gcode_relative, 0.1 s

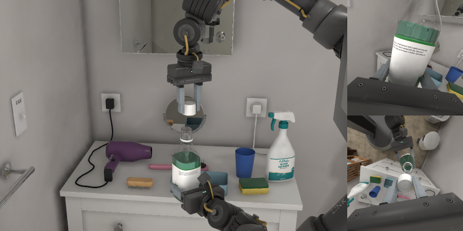R 508 -201 397, 0 1 -100, 85 53 0, 36. L 515 -186 167, 57 -82 -4, -82 -57 0, 67. Camera 412 950 800, 11 -93 -35, -99 -12 0

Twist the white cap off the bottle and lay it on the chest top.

T1 G91 G1 X-3.5 Y-16.0 Z-11.4 A0.0 B-0.1 C-4.1 S30.0
T2 G91 G1 X0.0 Y0.0 Z0.0 A0.0 B0.0 C0.0 S64.6
